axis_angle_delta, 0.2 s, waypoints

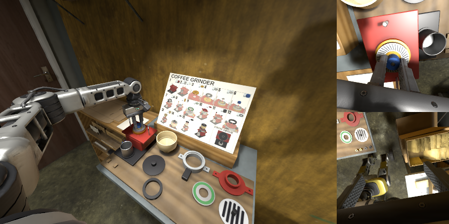R 301 -278 541, 0 0 -100, 0 -100 0, 110. L 475 433 150, 0 0 -100, -92 40 0, 22. Base. Camera 117 45 551, 72 43 -54, 51 -86 0

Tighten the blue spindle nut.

right position: 0.0 0.0 0.0
left position: 0.0 0.0 0.0; rotation: 0.00 0.00 -1.00 28.5; gripper: 1.4
